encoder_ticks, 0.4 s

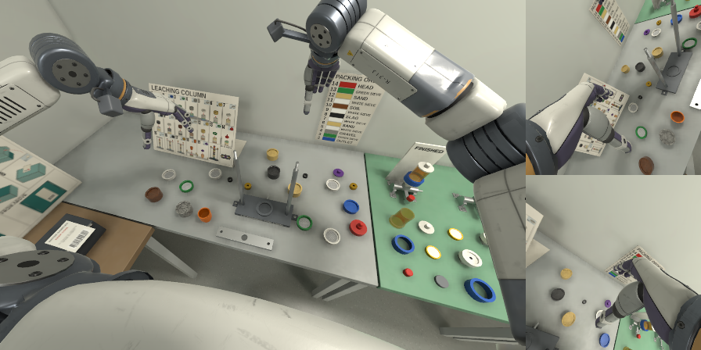R joints 92 11 -70 81 -126 95 -118, 633 21 378, 0 0 -100, 100 0 0, 96, tips 15 -12 123, 21 106 124, 4 106 125, -13 107 122, -28 104 102. L joints 37 90 -21 123 93 -70 -1, 441 362 326, 1 11 -99, -84 54 5, 96, tips 15 12 123, 21 -106 124, 4 -106 125, -13 -107 122, -28 -104 102. Torso joints 724. Base. Head 15 51. Camera 123 19 650, 61 16 -78, 26 -97 0
3093,2170,1251,2966,613,3127,708,96,15,-12,123,21,106,124,4,106,125,-13,107,122,-28,104,102,2471,3069,1807,3443,3105,1257,2041,96,15,12,123,21,-106,124,4,-106,125,-13,-107,122,-28,-104,102,724,0,0,2048,2216,2630

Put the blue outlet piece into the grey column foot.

3096,2168,1252,2963,614,3128,706,96,15,-12,123,21,106,124,4,106,125,-13,107,122,-28,104,102,2693,3135,1521,3431,3122,1330,2014,96,15,12,123,21,-106,124,4,-106,125,-13,-107,122,-28,-104,102,722,0,0,2048,2217,2630
